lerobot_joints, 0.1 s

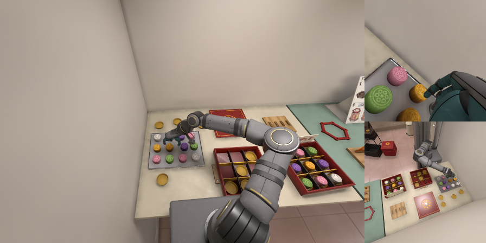R joints 50 74 78 108 -52 40 -41, 453 173 87, 0 4 -100, 16 99 4, 40, tips 12 3 104, 13 75 106, 5 36 62. Torso joints 581. Base. Head -5 48. Camera 19 154 732, 67 -6 -74, -8 -100 0
{"j1.pos": 49.6, "j2.pos": 73.7, "j3.pos": 78.0, "j4.pos": 108.1, "j5.pos": -51.9, "j6.pos": 40.3, "j7.pos": -40.7, "grip.pos": 50, "thumb_x.pos": 12.2, "thumb_y.pos": 3.0, "thumb_z.pos": 104.4, "index_x.pos": 13.0, "index_y.pos": 74.8, "index_z.pos": 105.5, "middle_x.pos": 5.3, "middle_y.pos": 36.3, "middle_z.pos": 62.2, "t1.pos": 580.6, "forward.pos": 0.0, "left.pos": 0.0, "turn_left.pos": 0.0, "pan.pos": -4.6, "tilt.pos": 47.6}

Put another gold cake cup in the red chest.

{"j1.pos": 49.6, "j2.pos": 73.8, "j3.pos": 78.0, "j4.pos": 108.0, "j5.pos": -51.9, "j6.pos": 40.4, "j7.pos": -40.8, "grip.pos": 49, "thumb_x.pos": 12.1, "thumb_y.pos": 3.2, "thumb_z.pos": 104.4, "index_x.pos": 13.0, "index_y.pos": 75.0, "index_z.pos": 105.5, "middle_x.pos": 5.3, "middle_y.pos": 36.4, "middle_z.pos": 61.4, "t1.pos": 580.6, "forward.pos": 1.5, "left.pos": 32.1, "turn_left.pos": 0.0, "pan.pos": -4.7, "tilt.pos": 47.6}
